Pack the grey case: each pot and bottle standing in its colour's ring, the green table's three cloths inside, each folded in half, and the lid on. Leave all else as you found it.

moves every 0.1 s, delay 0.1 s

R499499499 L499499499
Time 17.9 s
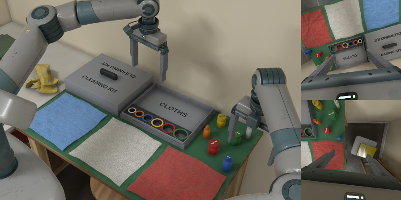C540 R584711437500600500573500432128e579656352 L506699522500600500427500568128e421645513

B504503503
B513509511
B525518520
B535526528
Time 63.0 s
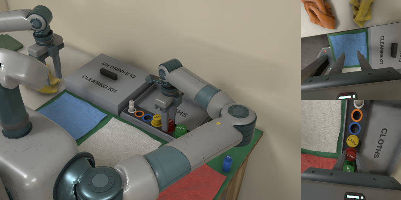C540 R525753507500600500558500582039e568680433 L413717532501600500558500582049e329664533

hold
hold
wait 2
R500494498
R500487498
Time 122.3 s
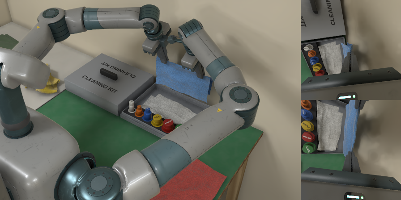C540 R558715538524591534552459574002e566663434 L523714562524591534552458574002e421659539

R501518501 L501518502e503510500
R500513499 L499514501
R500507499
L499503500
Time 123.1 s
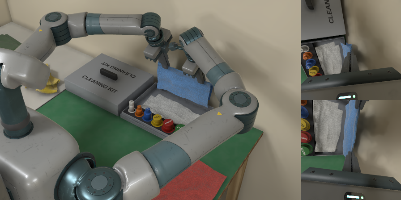C540 R558721539524591534552458574002e567668434 L524721563525591534552458574002e422663539

hold
hold
hold
hold
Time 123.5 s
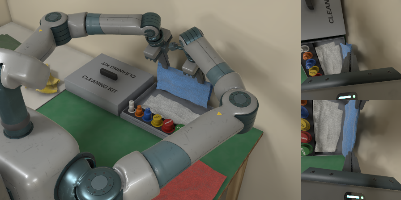C540 R558721539524591534552458574002e566668434 L524721563524591534552458574002e422663539

hold
hold
hold
hold
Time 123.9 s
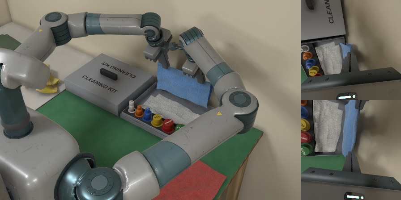C540 R558721539524591534552458574002e566668434 L524721563524591534552458574002e422663539

R499501499 L498501500
R499504499 L498504500
R499507500 L498507501
R499510500 L499510501
R499513500 L498513500
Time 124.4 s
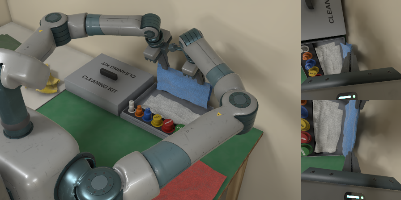C540 R558723539524591534552458574002e567668434 L524722563524591534552458574002e422664539

R498515498 L497516499
R496516495 L495516496
R494515492 L493515493
R492514489 L492514490
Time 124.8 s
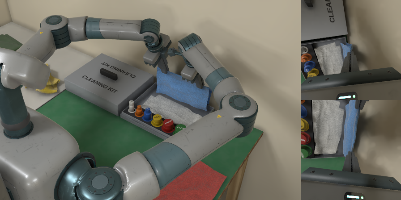C540 R558728538524591534552458574002e567671434 L523728563524591534552458574002e421667540

R492513488e504505494 L491514488
R491513488 L490514488e494508503
R492513488 L490513488e496505502
R491513488 L491513488
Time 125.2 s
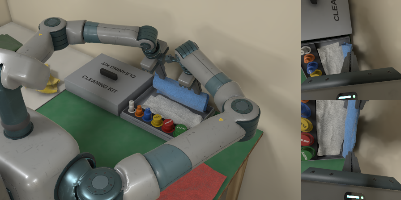C540 R555733535524591534552458574002e568673432 L520733560525591534552458574002e419670541

R491514487 L491514488
R492514488 L491513488
R492513488 L491513488
R492514488 L491513489
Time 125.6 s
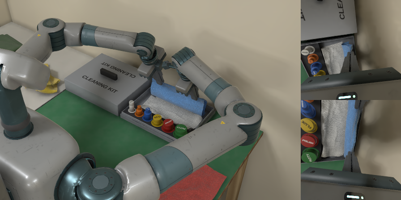C540 R552737531524591534552458574002e570675430 L518737556525591534552458574002e417671542

R492513488 L491514489
R492513488 L492513489
R492513488 L491513488
R491513488 L491513488
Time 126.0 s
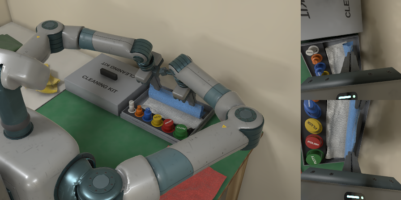C540 R550742528524591534552458574002e571678428 L515742552525591534552458574002e415673543

R491513488 L491514488
R492513488 L491514489
R492513488 L491514488
R492514488 L491513488
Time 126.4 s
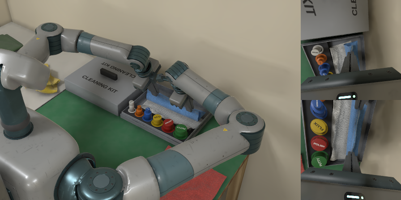C540 R547747524524591534552458574002e572680427 L513747549524591534552458574002e414676543

R492513488 L491513489
R492512489 L492511490
R493510490 L493510491
R495508492 L494508493
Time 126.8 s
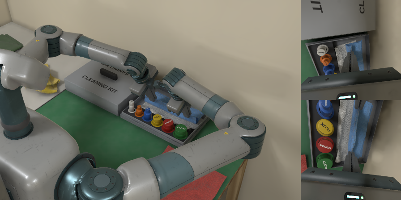C540 R545751521524591534552458574002e573683425 L510751545525591534552458574002e412679544

R497506494 L496506494
hold
R498501498
R499499499
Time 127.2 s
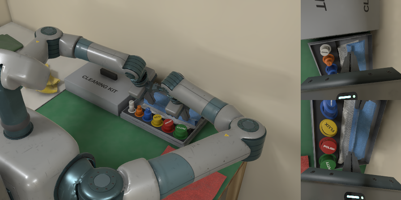C540 R544753519524591534552458574002e573685425 L509753544525591534552458574002e412680544

hold
hold
R500499499501500500520 L499499499501500500520
hold
R499499499 L499499499
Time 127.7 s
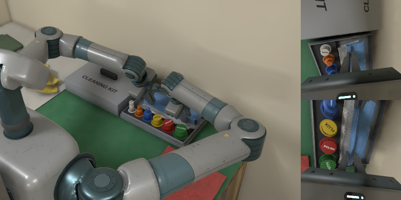C540 R544753519524591534552458574022e573685424 L509753544524591535552458574021e412680544

hold
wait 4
L498499500
hold
hold
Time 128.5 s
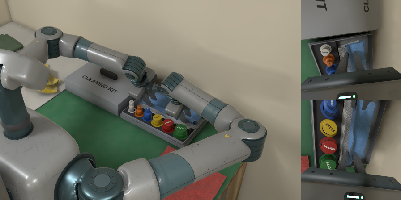C540 R544753519524591535552458574022e573685424 L509753544524590535552457574022e412680544

hold
R499499500
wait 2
R498493498499500501500 L498493498499500500500
R497486496498500501500 L498486496498500501500
R496476494496501503500 L496476494496500503500
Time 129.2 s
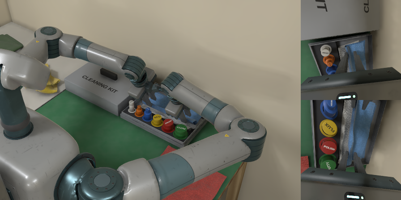C540 R544753519524591535552458574022e573685424 L509753544524591535552458574022e411680544

R495468491494501504504 L496469492494500504504e504478498
R495460486492500506500 L496460486491500506500e508473497
R496455479490500507505 L496456480489500507500
R497462466489500507500 L496462466489500508500
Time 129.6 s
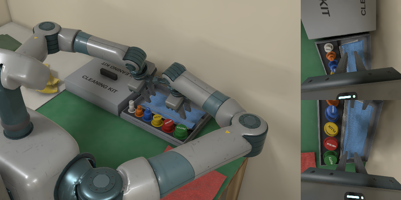C540 R542744517521593529554464576026e573679425 L508744542521593529554464576026e412674544

R498472454489500507503 L497472454490500507505
R499484445490500507500 L499484445491500507500
R500490441491500506500e516493465 L500489441492500506500
R501495440493500505500 L502495440493500506500
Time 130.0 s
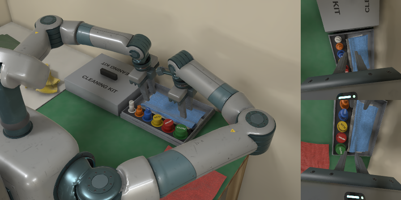C540 R542734504513597518557478579031e576673419 L507734529513597518556478580031e417668542

R502498440494500504503 L503498441494500505504e529499488
R504502440495500504500 L505502442495500504500e530500487
R506505441495500503500 L506505442496500503500e531503486
R507507441495500503500 L507507442496500502500e531504485
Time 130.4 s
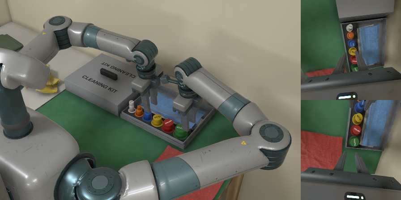C540 R543733485508599512557486581034e582672405 L508733510507599511557487581035e426667538

R507508442496500503504 L508508442496500502503
R507508442496500503500 L508507443496500502500
R507508442496500502500 L508507443496500502500
R507507442496500502500 L508507443496500502500
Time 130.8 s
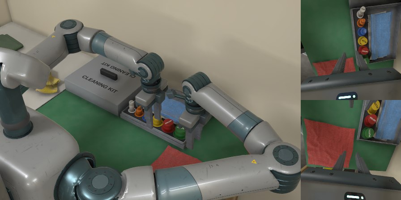C540 R546736466504600507558491581038e586673388 L511736491505600507557492582038e437668533

R507508443496500502503 L508508443496500502503
R506510444496500503500 L508511444496500502500
R506515446496500503500 L507516446496500503500
R505526455 L506527455
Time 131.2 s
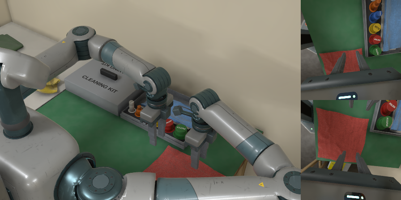C540 R548739447502600504558496581041e587676370 L514738472502600503557496582041e448670525

R504537466497500501500 L504537467
R502542479 L502542481
R500540490 L500540492e505524495
R499533497 L499533497
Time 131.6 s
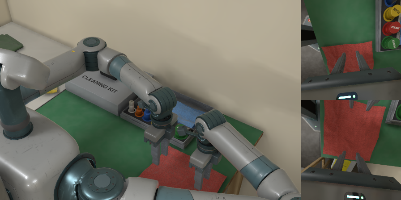C540 R550749434500600501558500581041e587680358 L516749460500600501557500582041e456678519

R498525499e500509500 L499524499
R499514500e500504501 L499515499
hold
hold
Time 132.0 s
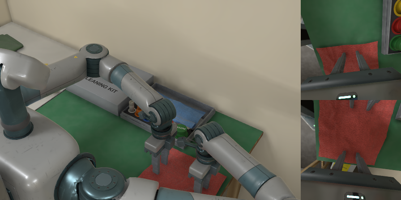C540 R550759433500600500558500582041e586684357 L517759459500600500557500582041e456683518

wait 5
L498499500
hold
hold
hold
hold
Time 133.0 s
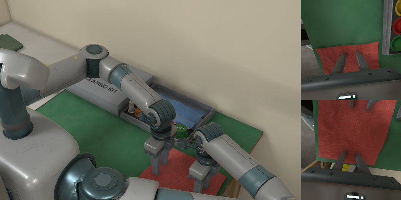C540 R551759433500600500558500582041e586684357 L516759459500600500557500582041e456684518

R499500500 L499500500
R499501500 L499501500
R498502500 L499502500
R498503499 L499503500
R498503499 L499503500
R499503499 L499503500
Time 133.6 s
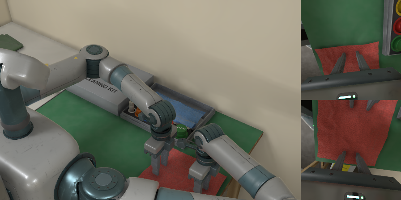C540 R550760434500600500558500582041e586684357 L516760459500600500557500582041e456684518

R499502500 L499502499
R499502500 L498502499
L499503499
R499502500500500500494 L499502500500500500494
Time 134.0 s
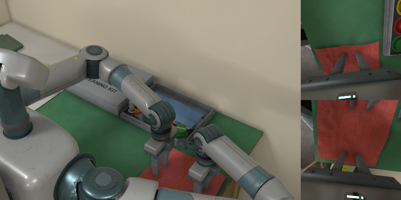C540 R550761433500600500558500582041e586685357 L516761459500600501557499582041e456685518

hold
L499502500
R499501500
R499501500500500500493 L499502500500500500493
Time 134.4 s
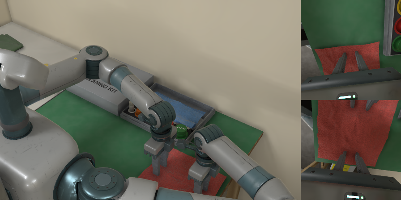C540 R550761433500600500558500582036e586685357 L516761459500600500557500582036e456685518

hold
R499501500500500500493 L499501500500500500493
hold
R499501500500500500493 L499501500500500500493
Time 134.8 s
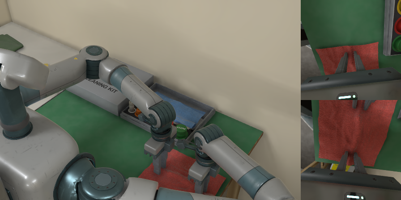C540 R550761433500600500558500582024e586685357 L516761459500600500557500582024e456685518

L499502500
R499502499500500500493 L499502500500500500494
R499501499
R499501499500500500496 L499501500500500500495
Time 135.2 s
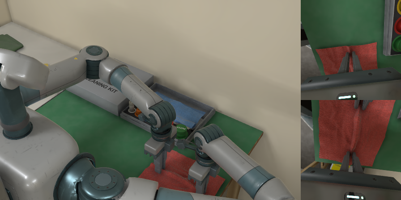C540 R550761433500600500558500582012e586685357 L516761459500600500558500582013e456685518

hold
R499502500500500500495 L499502500500500500495
hold
R499501500
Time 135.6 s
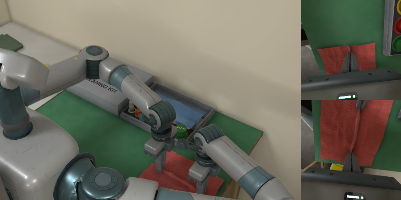C540 R550761433500600500558500582002e586685357 L516761459500600500558500582002e456685518

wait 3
R499498500 L498498500
R499494500 L498494500
R499487500 L499487500
R499480500 L499480500
R499473499 L498474500
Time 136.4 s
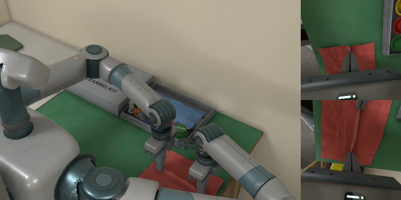C540 R551759434500600500558500582002e586684357 L517759459500600500558500582002e456684518

R499469499 L498469500
R499464500 L499463500
R499459500 L499459500
R499456500 L498456500
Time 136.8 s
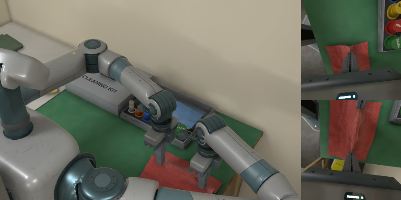C540 R551749433500600501558500582002e586681356 L516749459500600500558500582002e456679519

R498454500 L498455499
R498454500 L498455500
R499454502 L498455502
R499456507e500480511 L498456507e495472501
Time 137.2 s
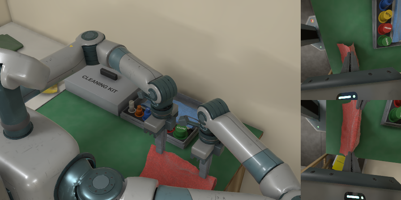C540 R550734434500600501558500582002e586675357 L516734459500600500557500582002e456670519

R498457512501500499500 L498457512501500499500
R498460519502500498500 L497459518502500498500
R497462525503500497500 L496462524504500497500
R497466531504500497500 L496466530504500497500
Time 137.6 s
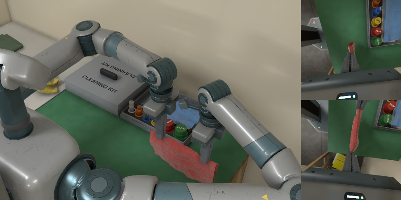C540 R550720438501600502558498582002e587669361 L516721463501600501558498582002e453661519

R496470535504500497500 L495470534505500497500
R497475538504500497500 L496475538505500497500
R497479540504500497500 L496479540505500497500
R497483542505500496500 L496483542505500497500
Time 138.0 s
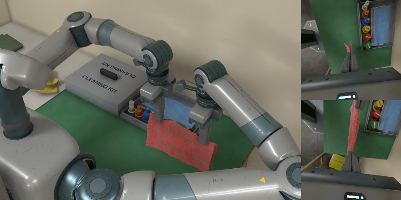C540 R550711449504600506558493581002e587664372 L515711474505600506557492581002e447654523

R498486543505500496500 L496486544505500497500
R498490545506500496500e495491535 L497490545505500497500
R498493545506500496500 L497493545506500496500
R498495546506500496500 L498496545506500496500
